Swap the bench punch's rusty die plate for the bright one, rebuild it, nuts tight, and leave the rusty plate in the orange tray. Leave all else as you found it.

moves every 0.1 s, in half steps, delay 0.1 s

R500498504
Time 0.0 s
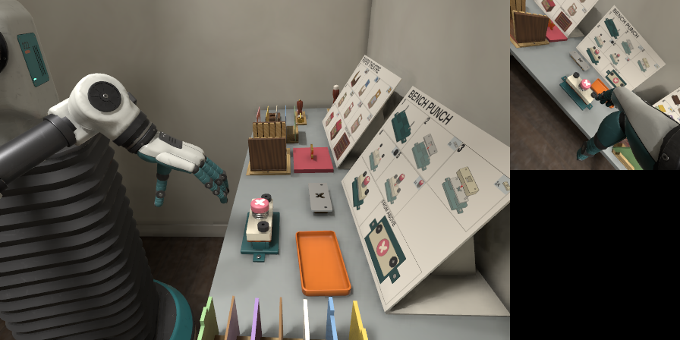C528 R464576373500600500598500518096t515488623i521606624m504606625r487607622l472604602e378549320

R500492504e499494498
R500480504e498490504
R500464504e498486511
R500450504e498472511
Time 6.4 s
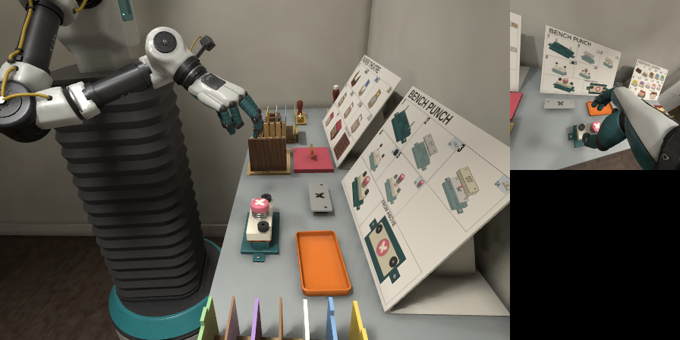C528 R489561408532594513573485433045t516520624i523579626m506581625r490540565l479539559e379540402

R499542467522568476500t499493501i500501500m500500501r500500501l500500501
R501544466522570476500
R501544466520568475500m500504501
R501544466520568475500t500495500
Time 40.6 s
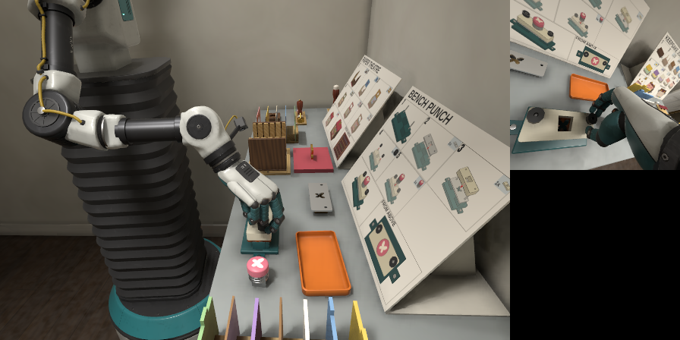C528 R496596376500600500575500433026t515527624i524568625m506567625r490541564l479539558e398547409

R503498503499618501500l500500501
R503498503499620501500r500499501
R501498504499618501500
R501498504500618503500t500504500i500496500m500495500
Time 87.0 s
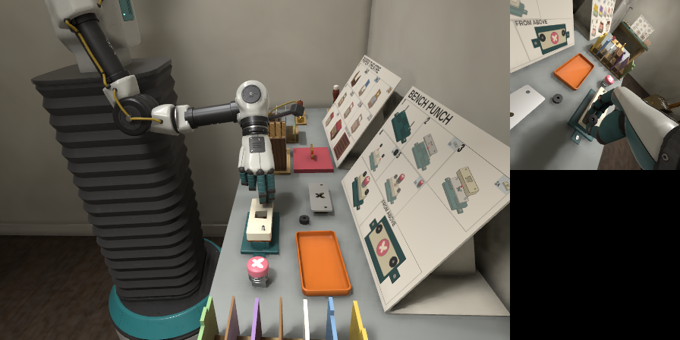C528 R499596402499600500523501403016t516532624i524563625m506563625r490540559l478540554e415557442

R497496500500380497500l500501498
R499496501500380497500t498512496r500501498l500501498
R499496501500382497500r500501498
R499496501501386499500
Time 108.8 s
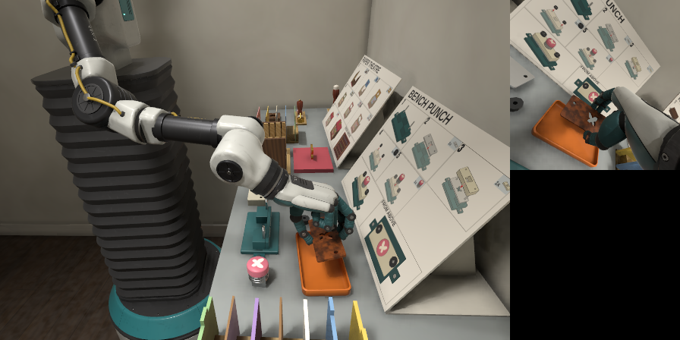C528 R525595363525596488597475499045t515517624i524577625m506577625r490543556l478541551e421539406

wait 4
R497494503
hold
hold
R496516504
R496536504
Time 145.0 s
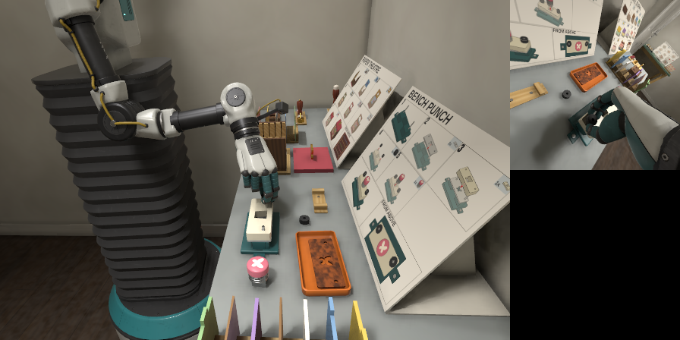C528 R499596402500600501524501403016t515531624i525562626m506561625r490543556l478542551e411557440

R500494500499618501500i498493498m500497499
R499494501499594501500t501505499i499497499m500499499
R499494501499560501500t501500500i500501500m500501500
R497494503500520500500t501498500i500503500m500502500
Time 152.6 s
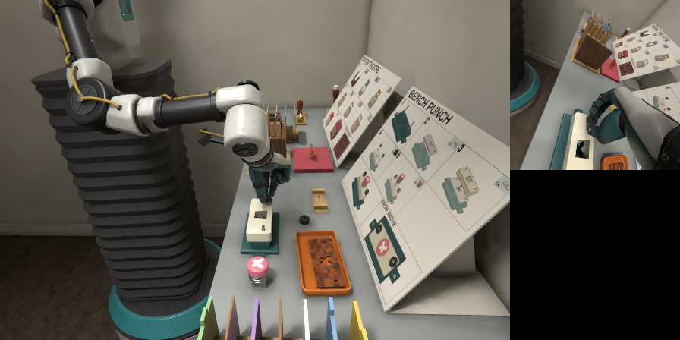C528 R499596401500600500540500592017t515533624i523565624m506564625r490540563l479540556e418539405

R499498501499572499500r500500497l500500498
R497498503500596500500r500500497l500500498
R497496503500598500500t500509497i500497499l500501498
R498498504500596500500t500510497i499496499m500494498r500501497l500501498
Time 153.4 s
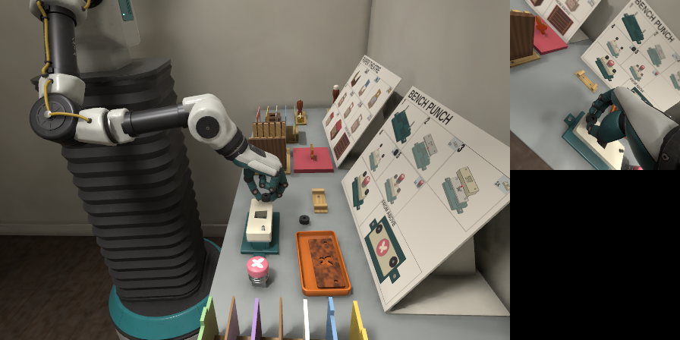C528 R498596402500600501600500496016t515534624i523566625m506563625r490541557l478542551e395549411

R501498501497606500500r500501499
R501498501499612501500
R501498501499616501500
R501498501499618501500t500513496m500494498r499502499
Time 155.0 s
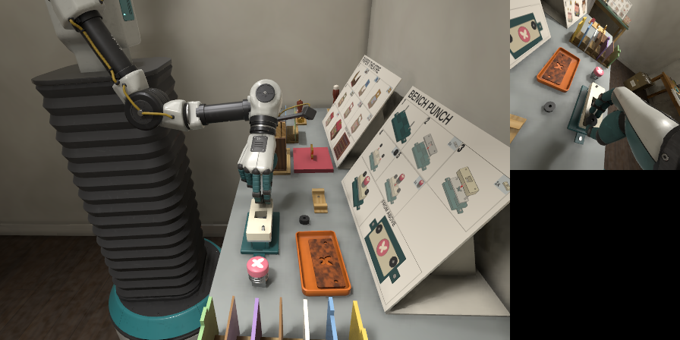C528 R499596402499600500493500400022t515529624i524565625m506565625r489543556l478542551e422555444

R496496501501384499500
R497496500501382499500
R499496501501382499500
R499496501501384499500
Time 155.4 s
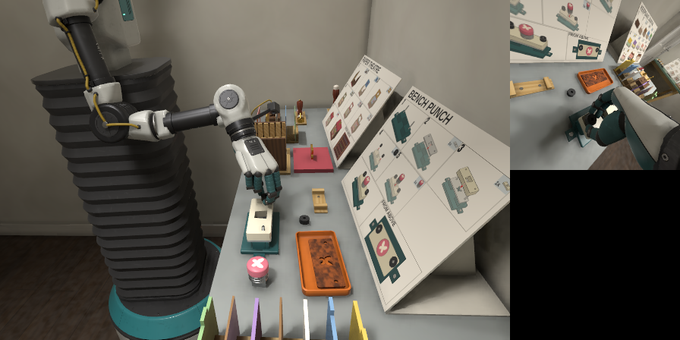C528 R499596402499600500566501425022t516529623i524565625m506565625r489543556l478542551e404557433

R499496501501386499500
R500496503501390499500
R500496503503394497500
R500496503503400497500
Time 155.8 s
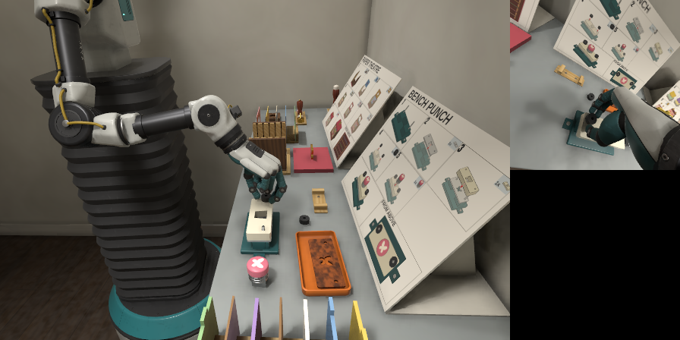C528 R498596401499600499600501490022t516529623i524566625m506565625r489543556l478542551e396550414

R500496500501402499500
R501496501503402500500i500498499
R501494501503402500500
R500494500503402500500t499502501i500501500m501495500r501497510l501497509
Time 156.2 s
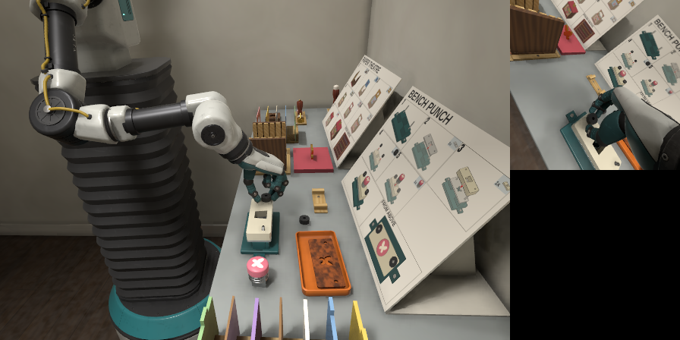C528 R499596401499600499585501553022t516529623i524565624m506565625r489543556l478542551e402542403

R500494500503398500500i500502501m501500500
R500494503503408500500i500502501r500498509
R498494507503442500500t500499500m500498499l500500502
R498494504501478499500t500504499i499498500m500495499r499500500l500500499
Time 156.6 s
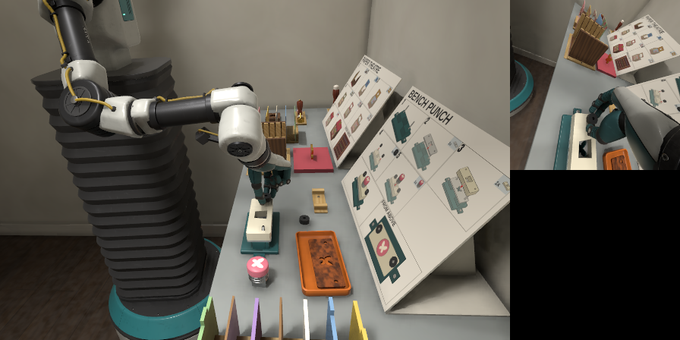C528 R499596401500600500544500590021t515531624i524568625m507565625r490540566l479539560e415539404

Rt501510497i499495499m499493498r500500497l500500497
R497494500500500500500l501500497
Rt501506499i500498500m500495499r500500497
R499496501500502500500t501506498i500498499m500494498r500500497l501501497
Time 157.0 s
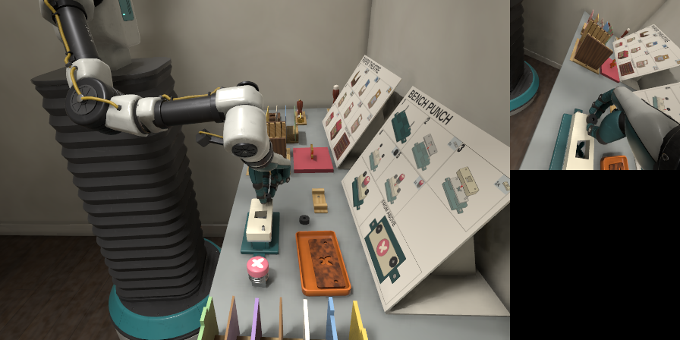C528 R499596401500600500540500592017t515532624i523565625m506563625r490540563l479539557e418539405

R499496501499530501500t501508498i500497499m500493498
R497496500499568501500r500500497
R496496501500594500500t501509497i499497499r500501497l500500498
R496496501499598499500t501510497i499496499m500493497l500500498
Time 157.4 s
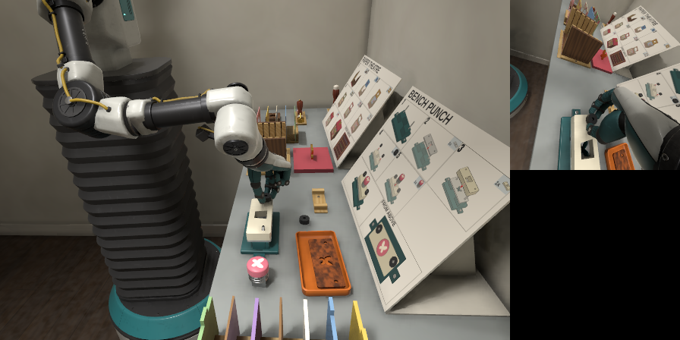C528 R499596401499600500571501571017t515533624i524565625m506563626r490540560l479540554e407540402

R497496503499596499500t501511497i499494499m500492497r500501497l500500498
R498496504499594499500t501512496i499493498m500490496l500501498
R498496504499594499500r500501498
R498496504499596499500
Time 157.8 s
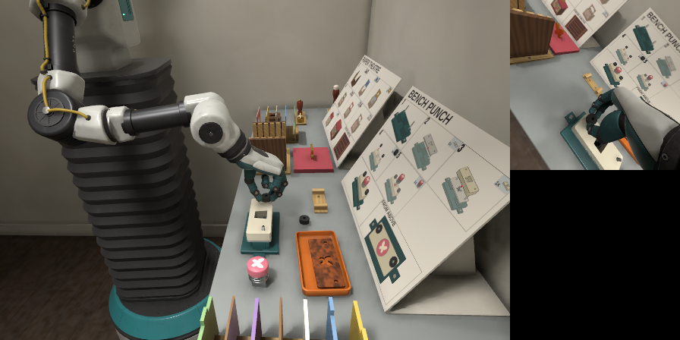C528 R499596401499600500599500515016t515533624i523565625m507562626r490541557l478541552e396546407

R500496503499602499500r500501499l500501499
R500496503499606501500
R500496503499614501500
R500496503499616501500
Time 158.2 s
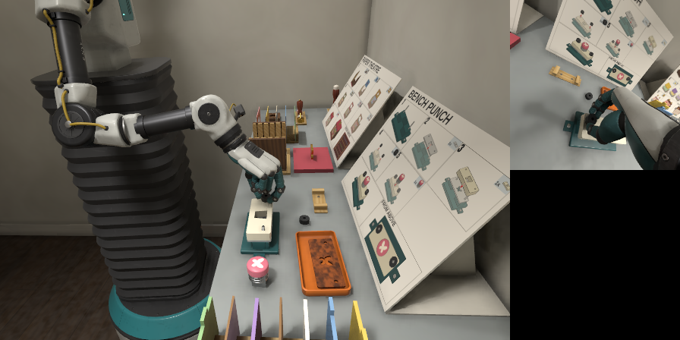C528 R499596402500600501584501446016t516533624i523564625m507562625r490542556l478542551e399555426

R500496503497618500500
R501496501497618503500
R501496501497616503500t499512497i500496499m499493497r499501500
R501496501499616501500t500513496
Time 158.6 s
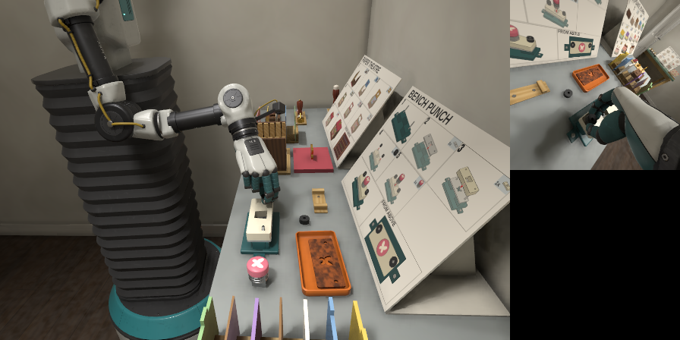C528 R499596402500600501520501402016t515532624i523564624m506561625r490542556l478542551e415557442

R501496501499616501500t500515496
R500496500499602501500t501509497i499498499m500496498
R500494500499570501500t501501500i499500500m500499500
R497496500500532500500t501498500i500502500m500501500
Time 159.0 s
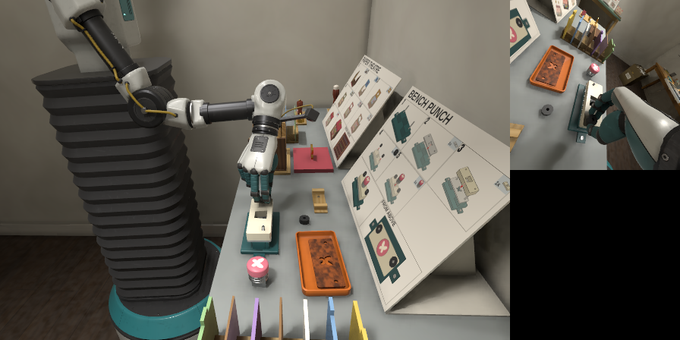C528 R499596402500600500454500411017t514531624i523563624m506561625r490543556l478542551e432550445

R497496500500498500500t501497500i500504500m500503500
R499496501500464500500
R500498503501426501500i500499500
R497498503501400501500t501500500
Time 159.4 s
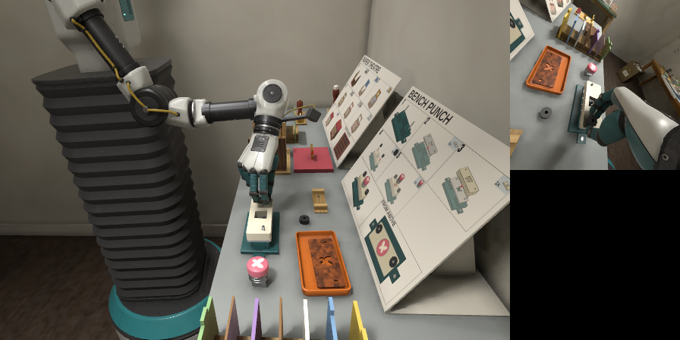C528 R499596402500600500472500404023t515528624i523567624m506564625r489543556l478542551e428552445

R496496501500386500500t501499500i500498500m500503500r500499502l500499501
R496496501500384497500i500501501r500500503
R496498501501384499500t500499500
R497498503501384499500r500500503l501499505
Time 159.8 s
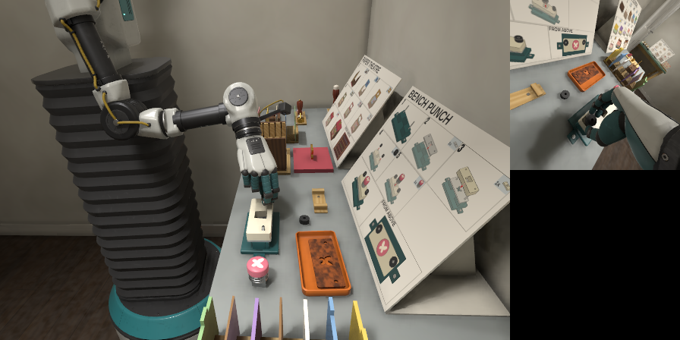C528 R499596402499600500548501412025t515527624i523566625m506567625r490542558l478541552e408558438

R499496501501384499500i500501500r500500503l501499505
R499496501500386497500r501497504l501499503
R500496500501388499500r501498504l500500502
R500496503501394499500i500501500r500498503l500500502
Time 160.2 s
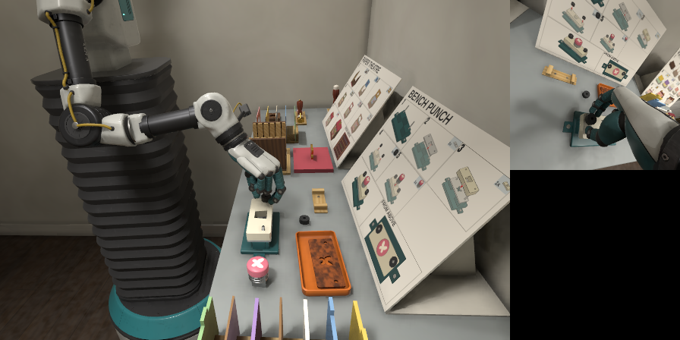C528 R498596401499600499596501471026t515527624i523567625m506567625r490540563l478539556e396553419

R501496501501398499500r500500502
R500496503503402500500r500500502l500500502
R501496501503404500500
R501496501503406500500l501500501
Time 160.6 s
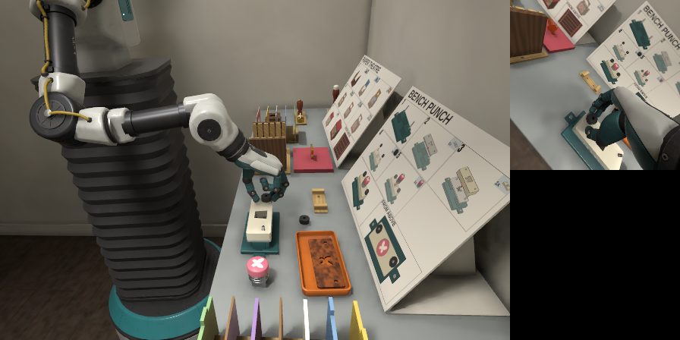C528 R498596401499600499593501538026t515527624i523567625m506567625r490540566l478539559e399543404

R501496499503404500500t500504500i500496500m500495500
R501494499503398500500
R500494503503406500500t500504500i500498500m501500500
R500494506503438500500t500503500i500501500m500501499
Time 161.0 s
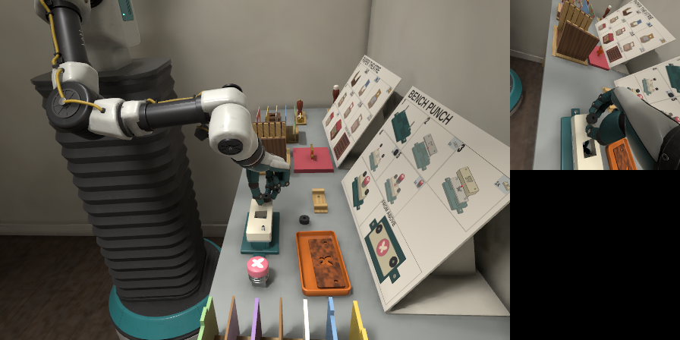C528 R499596401500600499550500586020t515530624i524566626m506565626r490540566l479540559e414539404

Rt500499500i500499500m500498499
Rt500504499i500496499m500495499r500500499
Rt501510497i499493498m500492498r500500497l500500498
Rt501512497i499493498m500493498
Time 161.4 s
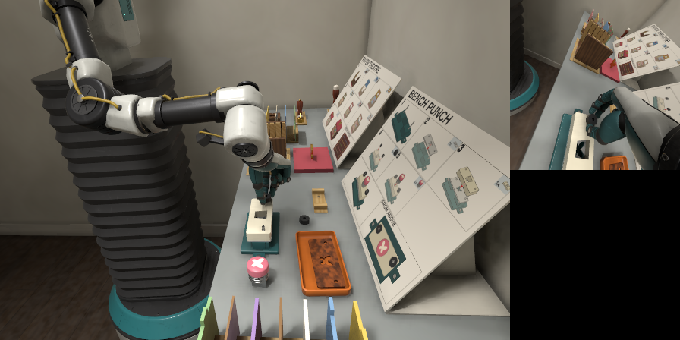C528 R499596401500600500540500592019t515531624i524565625m506564625r490540566l479540559e418539405

Rt501511497r500500497l501500497
R499496501500508500500m500493498r500500497
R497496500500544500500t501508497i500495499m500495498l501500498
R497498500499580501500r500500497l500500498
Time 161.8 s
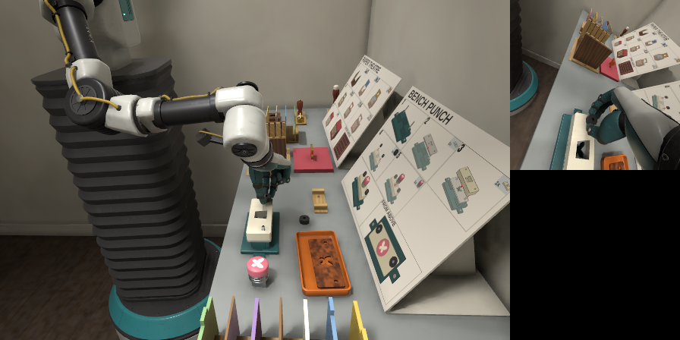C528 R499596401500600500549500587016t515532624i524564625m507562625r491540561l479540556e415539404

R496496501500598500500t501509498i499495499l500500498
R496496501499598499500t501510497i499494498m499493497r499500497l500500498
R497496503499594499500t501512497i498493498m499492497l500501498
R498498504499594499500r500501498l500501498
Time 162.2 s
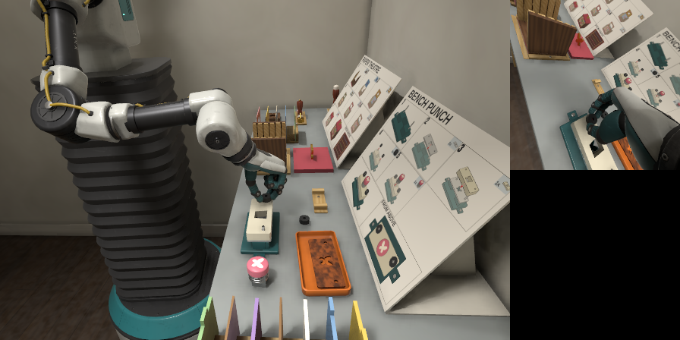C528 R499596401499600500592500539016t515533624i524564625m506563625r490540558l479540553e399543403

R500498503499594499500
R500498503500598500500i499492498l500501499
R500498503499602501500i499493498r499501499l500501499
R500498503499610501500t501508498i499495499m500495498
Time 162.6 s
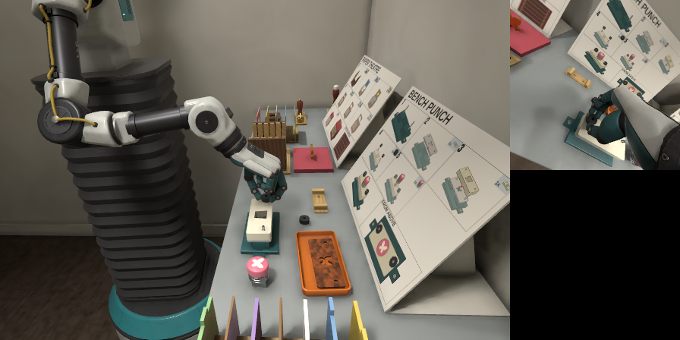C528 R499596402500600501596501474016t515533624i524564625m506562625r490541557l478541552e396552418

R500498503497614500500t501510497i499494498m500494498r499501499
R500498503497618500500t501511496i499493498r500502499
R501498501499616501500t501513496m500493497
R501498501499616501500
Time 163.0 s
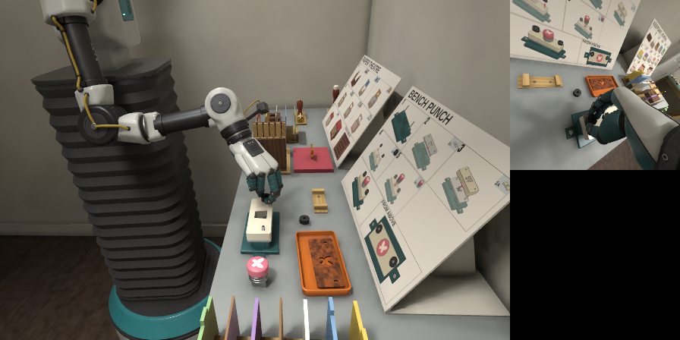C528 R499596402501600501549501413016t516532624i524564625m506562625r490542556l478542551e407558437

R500496500499616501500
R500496500499616501500m500494498
R500496500500614503500t501512496i499495498m500495498
R500496500500592503500t500506498i500498499m500498499
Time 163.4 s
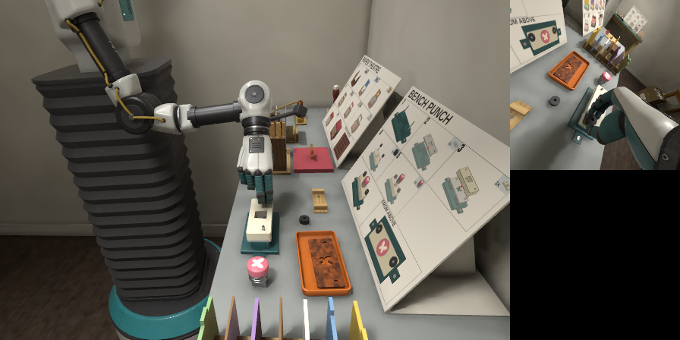C528 R499596402501600501473501404016t515531624i524563625m507561625r490543556l478542551e427553445

R500496500499556501500t501500500i500501500m500501500
R499496501500516500500t501498500i500503500m500503500
R497496500500486500500t501497500i500504500m500503500
R497498500500448500500t501498500
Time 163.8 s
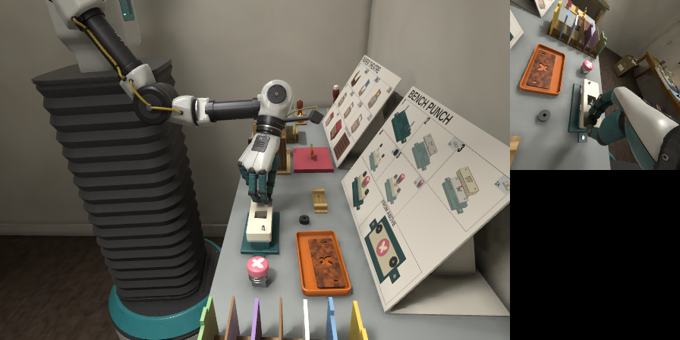C528 R499596402500600500454500411021t515529624i524565625m507564625r490543556l478542551e432550445

R499498501500414500500i500501501
R497498503500392500500
R497496503500386500500m500502500r500499502l500499502
R496496501500384500500t500499500r500499504l501497503
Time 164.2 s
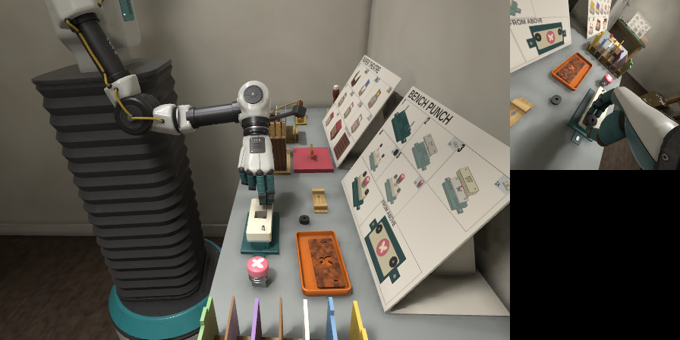C528 R499596402499600500517500402024t515527624i524567626m507565625r490543556l478541551e416557442

R497496500501382499500i500501499l501498505
R499496501501382499500i500501500r500499506l500499503
R499496501501384499500r500500504l500500503
R500496503501388499500r500500503
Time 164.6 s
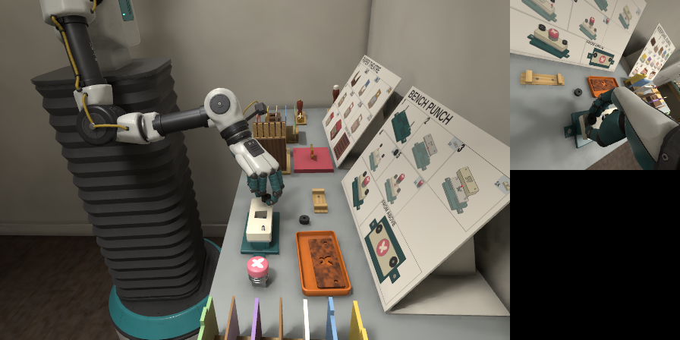C528 R498596401499600500583501444026t515527624i524567625m507567625r490541563l478539556e400556427

R500496503501392499500r500500502
R501496501503396497500m500501501r500500502l500500502
R500496500504400499500
R500496500503402500500r500499501
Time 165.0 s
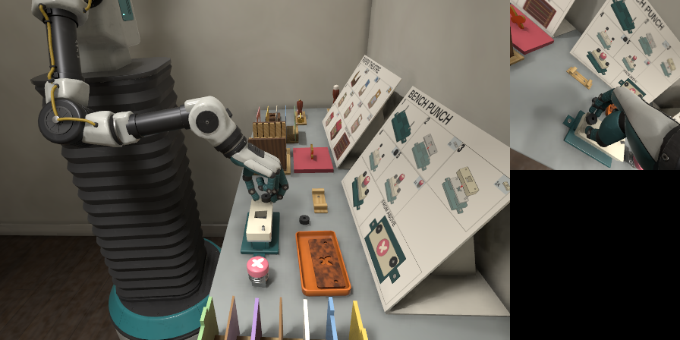C528 R498596401499600499599501512026t515527624i524567626m507568626r490541565l478539558e396547409

R501496501503402500500r500499501l501500501
R501494501503404500500t500501501i500497500m500497500
R501494501503402500500t500504501i500499500m500494500
R501494501503398500500t500504500
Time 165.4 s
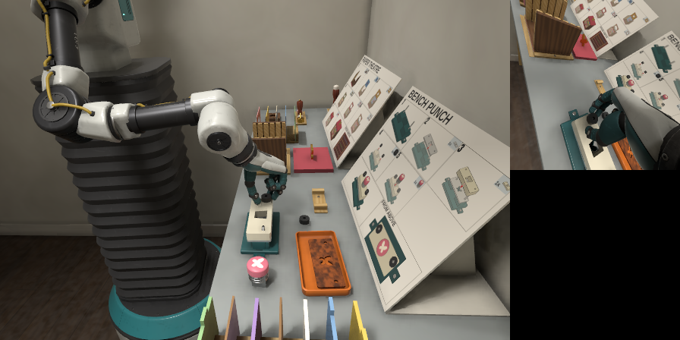C528 R499596401499600499571501570025t515527625i524567626m507567626r490540566l479539559e407540402

R501494504504416499500t500506500m500499499
R498494504503452500500t500504498i500496499m500497498
Rt501508497i499493498m500495497r500500498l500500498
Rt501509497r500500497
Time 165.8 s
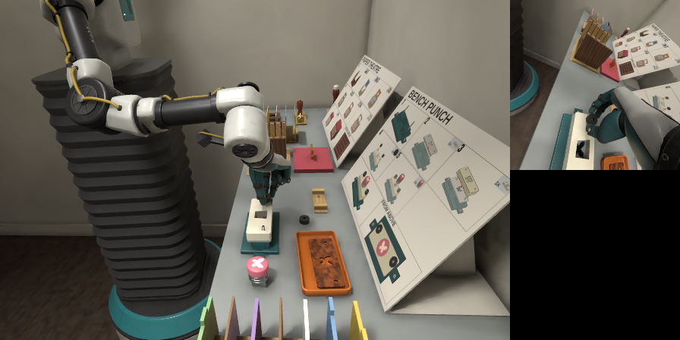C528 R499596401500600500540500592018t515531624i524565625m507564625r490540565l479539559e418539405

Rt501507498i499496499m500496499l501500497
R499494501500508500500t501509497i499495499m499495498r500500497
R499496501500542500500t501511497r500500497l501501498
R497496500497578500500i499494499m500494498l500500498
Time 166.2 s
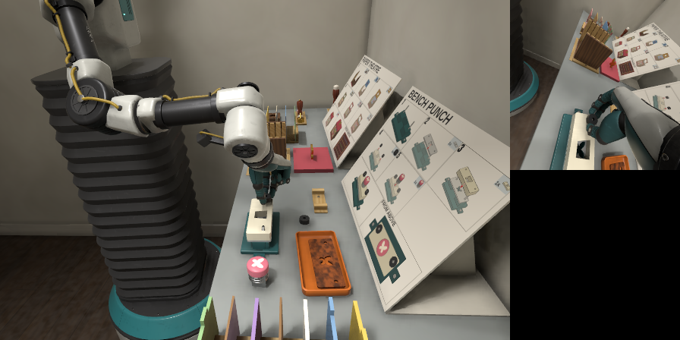C528 R499597401499600501549500587017t515532624i523564625m506563625r490540562l479539556e415539404

R496496501499596499500t501509498i500495499m500496499r500500497l500500498
R497496503499596499500t501510497i499494498m500495498l500500498
R497496503500594500500t502511497i499493498m500494498r500501497l500501498
R500496503500594500500t502512496m500493497l500501498
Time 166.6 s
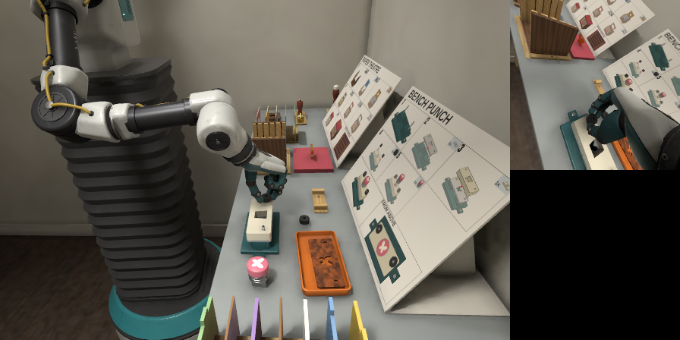C528 R499596401499600500591501541016t514533624i524564625m506563625r491540559l479540553e399543403

R500496503499596499500i499492498
R500496503497598500500r499501498l500501499
R500496503497602500500
R500496503497608500500
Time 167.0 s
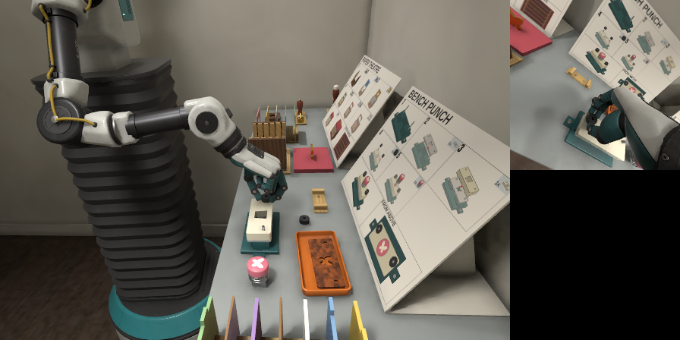C528 R498596402500600501597501475016t515533624i524564625m507563625r490542557l478541552e396552417

R500496503497614500500
R501496501499618501500r500502499l500501499
R501496501499616501500
R501496501499616501500
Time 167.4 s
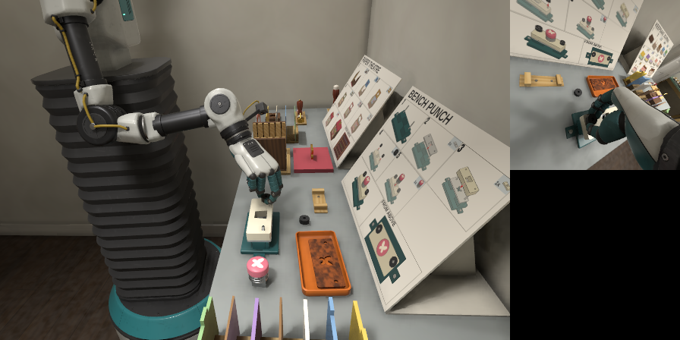C528 R499596402500600501552501414016t515532624i524563625m506562624r490543556l478542551e407558437

R501496501499618501500
R500496500499618501500
R500496500499618501500i499494498m500496498
R500494500499594501500t501506498i499497499m500498499
